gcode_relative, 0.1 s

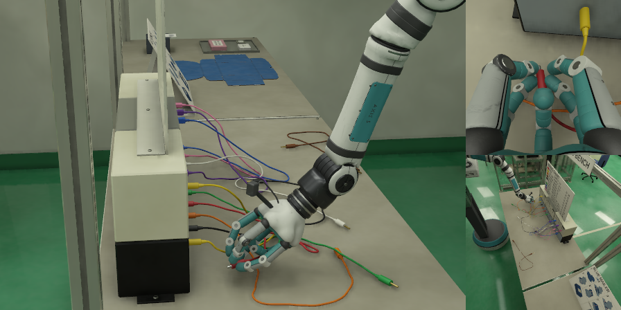R 721 -192 39, 74 6 -67, -49 -63 -60, 20, tips 0 -24 146, 22 -8 146, 8 5 146, 13 -17 93, -13 -7 148. Base. Camera 893 1022 716, -12 -93 -35, -99 13 0

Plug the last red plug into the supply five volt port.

G91 G1 X-4.0 Y0.5 Z0.9 A0.0 B0.0 C-0.5 S16.5
